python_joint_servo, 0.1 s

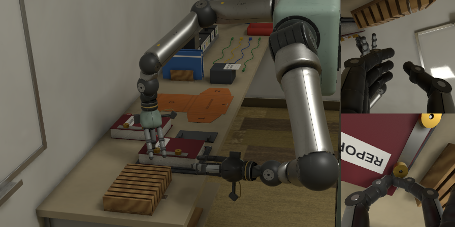R joints 90 6 -120 70 -58 11 37, 586 -23 78, 0 6 -100, -50 86 6, 0, tips 0 -17 144, 23 95 136, 0 -3 139, -23 95 136. L joints -23 52 -65 122 66 9 -92, 358 201 138, 98 -18 -7, 19 91 37, 15, tips 0 18 144, 23 -15 146, 0 -15 146, -23 -15 146. Torso joints 797. Base. Camera -30 1720 956, 27 -89 -38, -96 -27 -6
right.servo_j([1.568, 0.100, -2.090, 1.214, -1.018, 0.196, 0.645])
right.gripper.move(0.000)
right.move_thumb(0.000, -0.017, 0.144)
right.move_index(0.023, 0.095, 0.136)
right.move_middle(0.000, -0.003, 0.139)
right.move_ring(-0.023, 0.095, 0.136)
left.servo_j([-0.396, 0.904, -1.140, 2.134, 1.150, 0.149, -1.607])
left.gripper.move(0.015)
left.move_thumb(0.000, 0.018, 0.144)
left.move_index(0.023, -0.015, 0.146)
left.move_middle(0.000, -0.015, 0.146)
left.move_ring(-0.023, -0.015, 0.146)
torso.move(0.797)
base.move(0.000, 0.000, 0.000)

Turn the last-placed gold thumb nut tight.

right.servo_j([1.563, 0.114, -2.082, 1.249, -1.028, 0.189, 0.672])
right.gripper.move(0.020)
right.move_thumb(0.000, -0.014, 0.145)
right.move_index(0.023, 0.103, 0.129)
right.move_middle(0.000, 0.025, 0.149)
right.move_ring(-0.023, 0.102, 0.129)
left.servo_j([-0.399, 0.904, -1.142, 2.136, 1.153, 0.153, -1.609])
left.move_index(0.023, -0.016, 0.146)
left.move_ring(-0.023, -0.016, 0.146)
